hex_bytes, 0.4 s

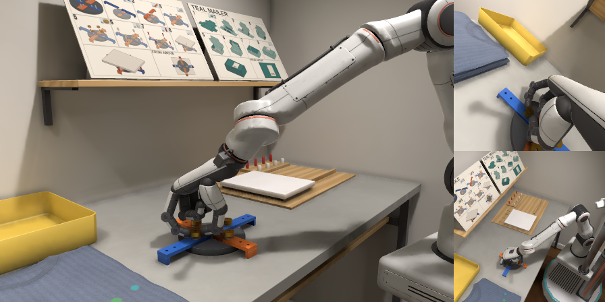R -69 333 777, 0 100 -1, -87 0 49, 0, tips 11 51 153, 38 81 156, 9 63 98, -14 59 88, -30 57 79. Base. Camera 358, 0 18 98, 100 0 0

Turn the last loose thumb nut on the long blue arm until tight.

800800800800800800FFF8057EA7FF7ED809808800800800800800800800800800800800800
